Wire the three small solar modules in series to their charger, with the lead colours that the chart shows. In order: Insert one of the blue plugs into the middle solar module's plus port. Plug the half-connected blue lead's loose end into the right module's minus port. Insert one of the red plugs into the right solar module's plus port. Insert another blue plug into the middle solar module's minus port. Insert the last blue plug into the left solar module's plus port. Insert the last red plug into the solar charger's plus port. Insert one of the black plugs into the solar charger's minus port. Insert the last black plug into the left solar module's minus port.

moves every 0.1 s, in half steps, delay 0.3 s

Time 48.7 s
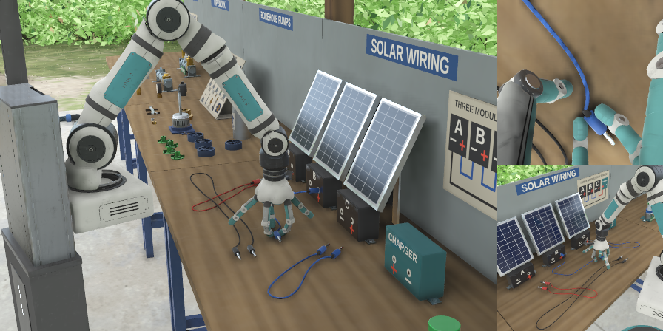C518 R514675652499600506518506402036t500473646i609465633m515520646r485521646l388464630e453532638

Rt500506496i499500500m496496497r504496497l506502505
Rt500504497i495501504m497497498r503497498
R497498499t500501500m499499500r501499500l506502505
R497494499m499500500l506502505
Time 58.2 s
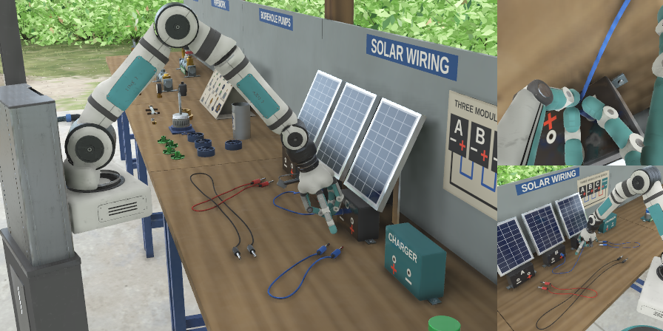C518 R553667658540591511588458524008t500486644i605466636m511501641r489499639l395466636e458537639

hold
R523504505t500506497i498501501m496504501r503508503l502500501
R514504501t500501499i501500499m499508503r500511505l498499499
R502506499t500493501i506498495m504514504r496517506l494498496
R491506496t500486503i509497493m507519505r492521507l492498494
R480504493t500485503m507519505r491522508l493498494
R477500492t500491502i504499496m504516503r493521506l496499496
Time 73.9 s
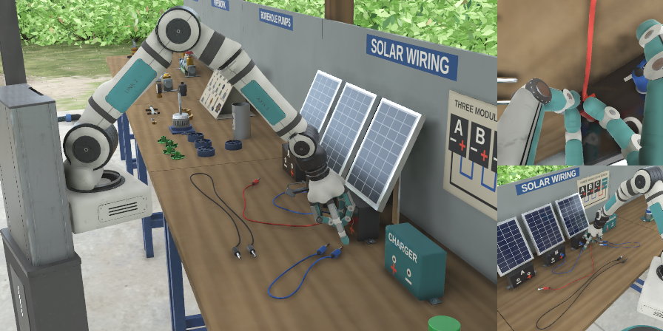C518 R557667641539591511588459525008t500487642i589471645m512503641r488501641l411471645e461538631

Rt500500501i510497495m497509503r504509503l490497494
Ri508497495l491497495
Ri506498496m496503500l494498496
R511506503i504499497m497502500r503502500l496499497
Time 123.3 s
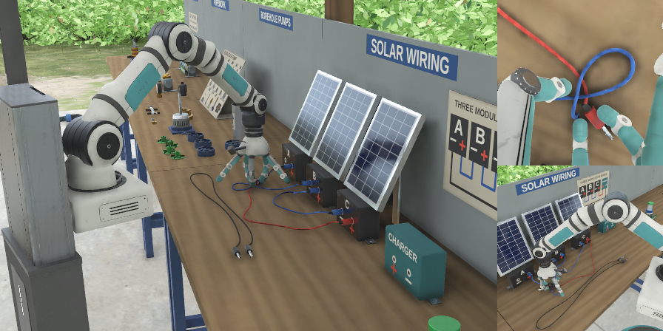C518 R501674743499600492516508598041t500471645i611464631m517523646r483523646l389464631e448551684

R497506495t500503501m498497501
Rt500504500m497496500r502497501
Rt500505500m497496499r500501500
Rt500503499i499500501m498497498r502498499l501500501
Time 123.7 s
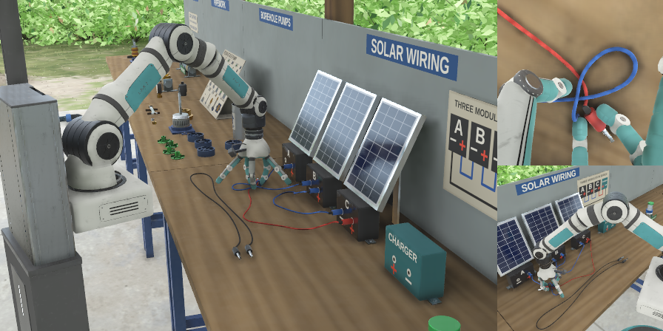C518 R501675744499600493516507599037t500473646i613464629m516522647r484521646l387463629e448552684

R496506493t500506497i496501504m496495497r504495498l505502504
Rt500507496i494502505m495494496r506493497l506502505
R496504493t500501499i493502506m498498499r503496499l506502505
R496502493t500499501i494502505l506502505
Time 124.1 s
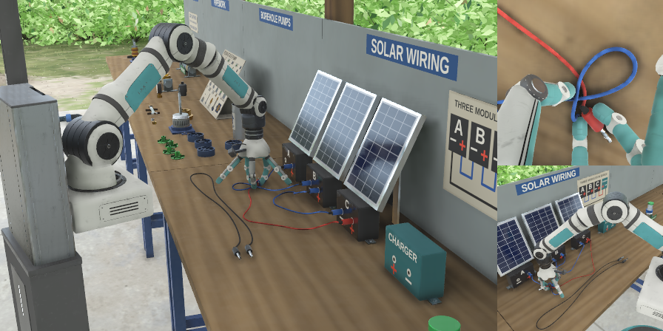C518 R501675744500600494516506599031t500477646i613464629m514518646r485521646l387463629e448552684

R496492493i494502505l506502505
R496482493l506502505
R498464496i497501502l506502504
R499450498i500500499l503501502
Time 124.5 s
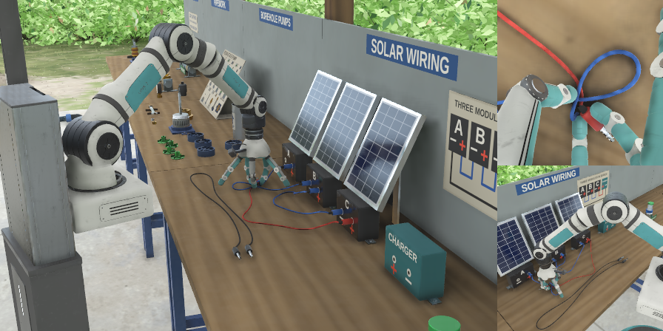C518 R501675744500600493516507599026t500480644i606466636m513515645r485519645l395466635e448552684

R499464498i501499499
Rt500501500i498500501l502500501
Ri495501503
Ri497501502
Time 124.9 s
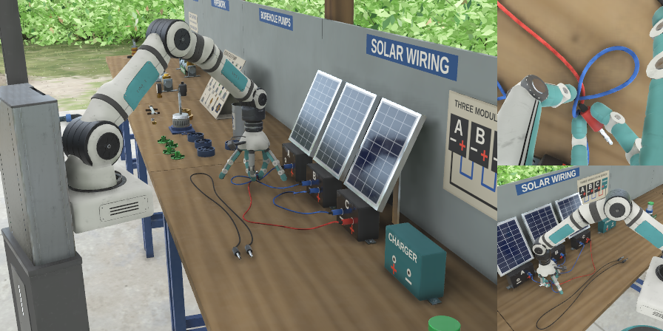C518 R501669743499600493516507598026t500480645i602467639m513515645r486518645l401468640e447549682

R500496496i497501502r502499500l501501500
R501496486500502500500m498500500
R504496470500506500500
R510498447500510500500r502498499
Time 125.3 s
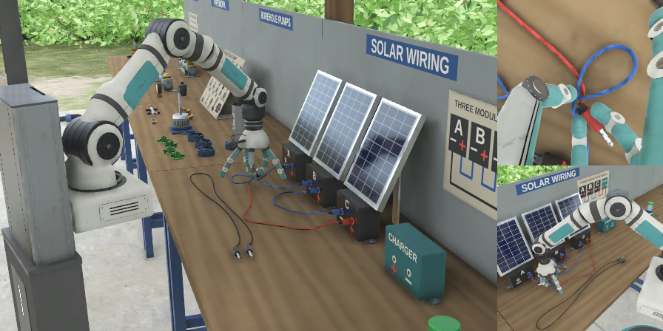C518 R501667743499600493516507598025t500481645i599468640m513515645r486518645l402468641e447549682

R513496424502514499500t500501500m499499500
R519494405500518500500t500499502i515495488m501501502r500501502l484495489
R520494395500520500500t500501502m500499502r501499502
R522496390500522500500
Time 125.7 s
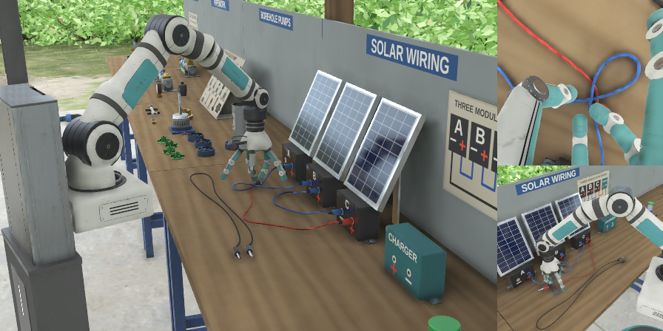C518 R502667736498600493521507597023t500481645i598468641m511515645r488516645l403469640e447546679

R521496388500522500500t500502499i505499496m499498499r501498499l496498496
R521496388500522500500t500501500i502500498m499499500r501498500l498499498
R522496390500522500500r501499500
R522494390498522501500l499500499
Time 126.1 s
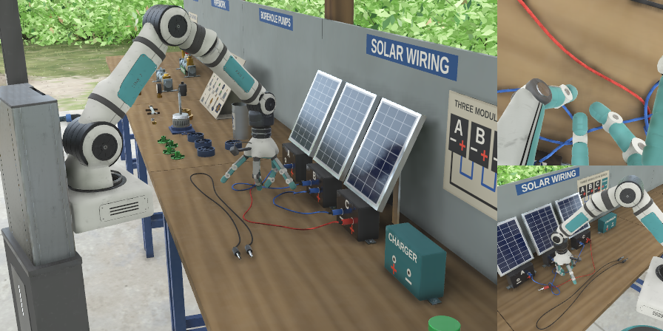C518 R507666714498600494536507593022t500481647i612463630m511515647r488516647l388464630e448539668

R522494390498522501500
R522496390499522498500
R522496390499522498500
R519496389498522501500
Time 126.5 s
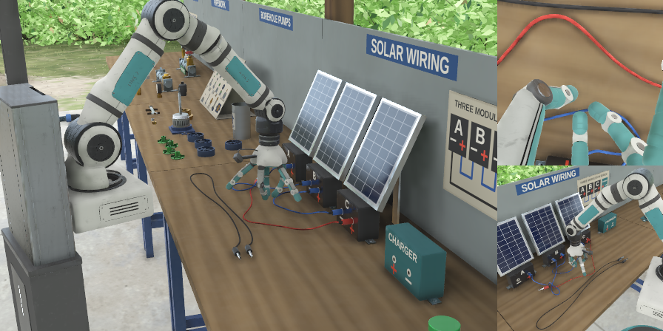C518 R511666691496600494550507586020t500482647i612464629m510514647r489515647l387463629e449534657

R522496390498522501500
R523496392499522498500
R522496390499522498500
R522496390500522500500
